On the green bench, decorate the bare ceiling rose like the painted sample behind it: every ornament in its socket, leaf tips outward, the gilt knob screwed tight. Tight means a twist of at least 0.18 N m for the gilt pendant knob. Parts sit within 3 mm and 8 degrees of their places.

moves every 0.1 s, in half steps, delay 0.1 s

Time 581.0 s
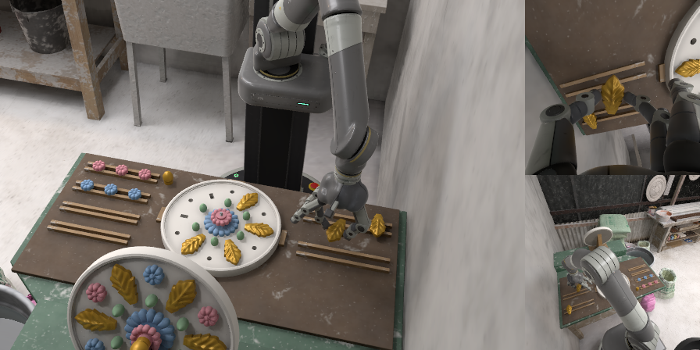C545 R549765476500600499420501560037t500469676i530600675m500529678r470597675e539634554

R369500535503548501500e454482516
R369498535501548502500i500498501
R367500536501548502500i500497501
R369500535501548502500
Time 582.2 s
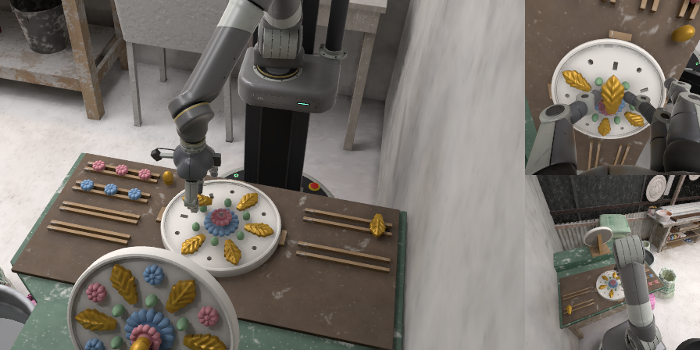C545 R463769499501600500516500599037t500469676i530595676m500529678r470595676e512635551

R478542505
R496522502499502503500
R502508499
hold
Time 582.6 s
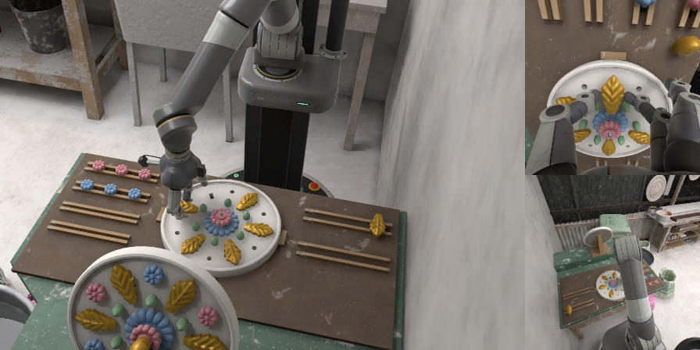C545 R459777500500600500522500598037t500469676i530595676m500529678r470595676e510638547

hold
hold
R500508500500498500500
R499516498e488506495
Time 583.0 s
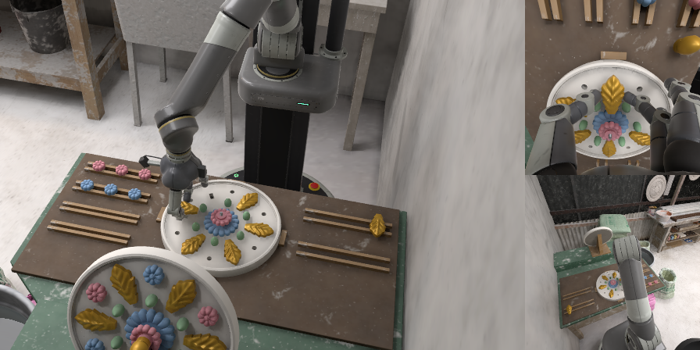C545 R459778500500600500521500598037t500469676i530595676m500529678r470595676e510639547

R499520498
R500520500
R500516500
R500512500
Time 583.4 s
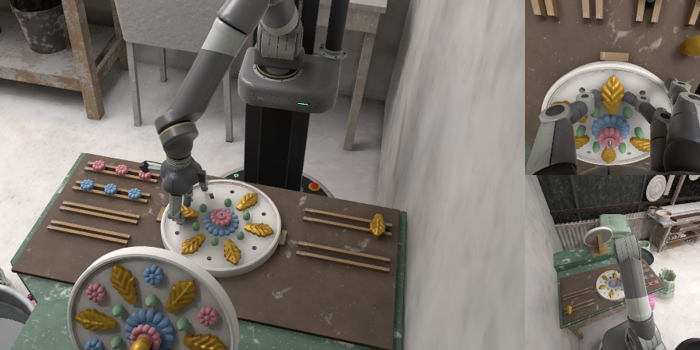C545 R459783500500600500521500598037t500469676i530595676m500529678r470595676e508641545

R500506500
R500502500
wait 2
R500502500500498500500t500505499m500492498
Rt500499500m500499500
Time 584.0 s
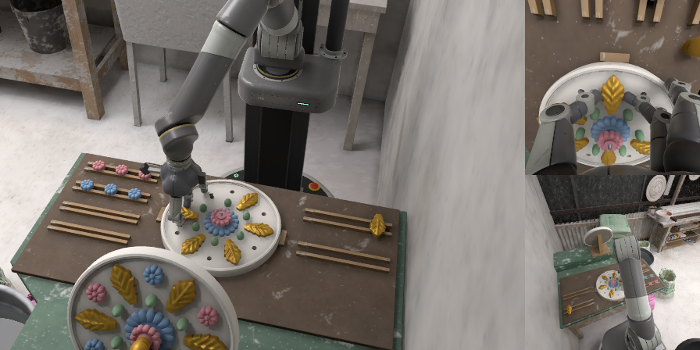C545 R459783500500600500521500598037t500469676i530595676m500529678r470595676e508641545

Rt500498500m500501500
Rt500497500m500503500
Rt500496500m500504500
R500500500t500493500i500508496m500507500r500509496
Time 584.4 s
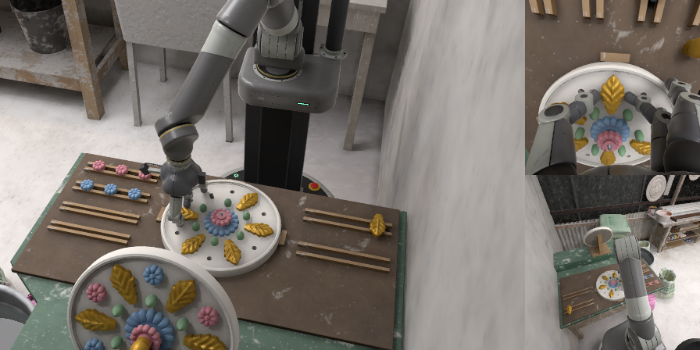C545 R459783500500600500520500598043t500466676i530595676m500532678r470595676e508641545

R500488500t500492500i500513494m500508500r500519490
R502472499t500495500i500522487m500505500r500522486
R507448501500496500500t500498500i500519487m500501500r500518487
R516436500500492500500i500515489r500512491
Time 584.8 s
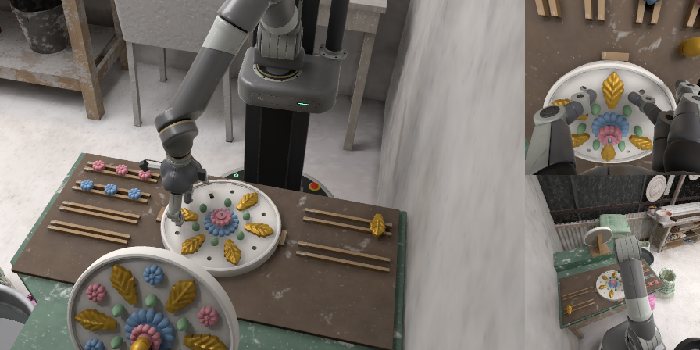C545 R460775500500600500518500598054t500460676i530617663m500538678r470618662e510638548

R546454500500484500500t500501500i500509493r500508494
R576480497500476500500i500505496
R603494497500466500500r500502498
R621498496502460499500i500501499
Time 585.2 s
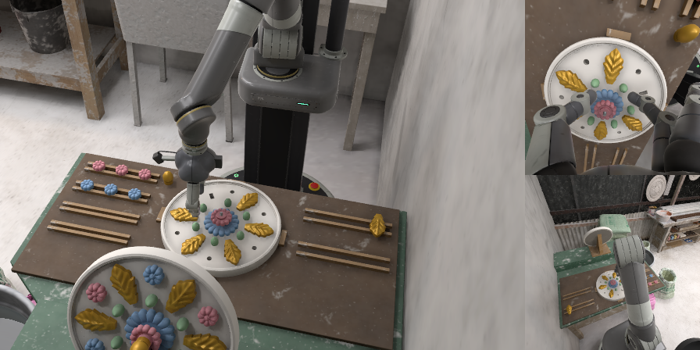C545 R479770499500600499496501600053t500461676i530624658m500537678r470624658e517632556

R628500497502458499500
R628502497500456500500r500503497
R626500498500456500500
R628498497500458500500
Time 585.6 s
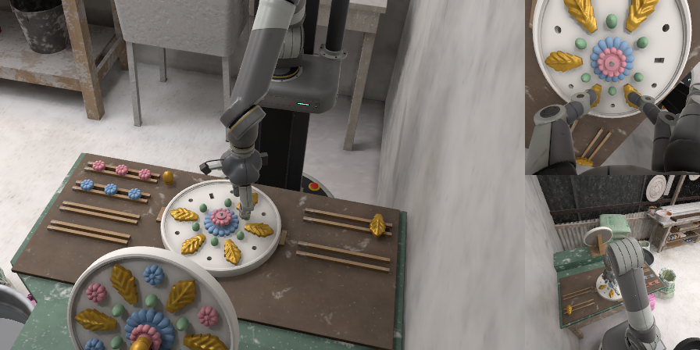C545 R504770499500600500467500594053t500461676i530624657m500537678r470622659e526628562

R628500497502458499500
R628500497502458499500e527498508
R628500497499458498500
R625500496499458498500
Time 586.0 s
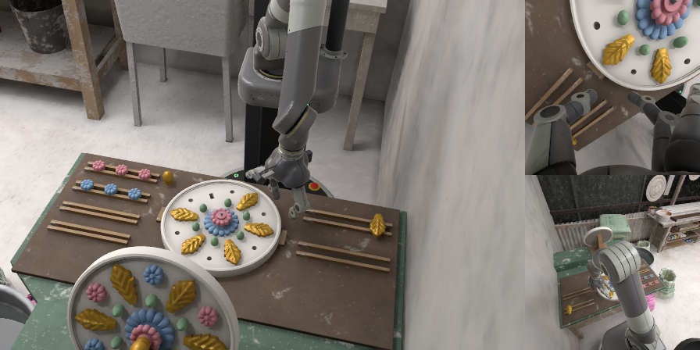C545 R532770498499600500438500579053t500461676i530625657m500537678r470622659e534628564

R628500497501456497500
R628500497502456499500
R626500498500458500500
R626500498499458498500
